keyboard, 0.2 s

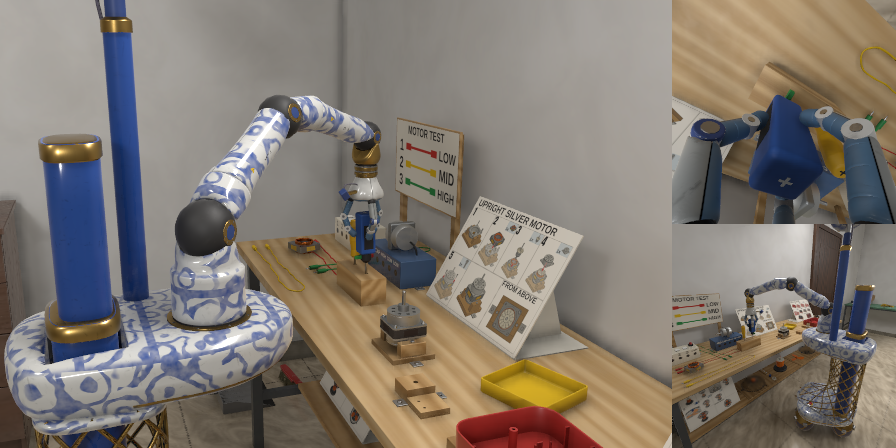R 77 475 1756, 0 100 -1, -36 1 93, 41, tips 0 -26 145, 25 13 145, -27 15 146. Base. Camera 656, 0 25 97, 100 0 0

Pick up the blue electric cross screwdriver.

> d1 r29 x15
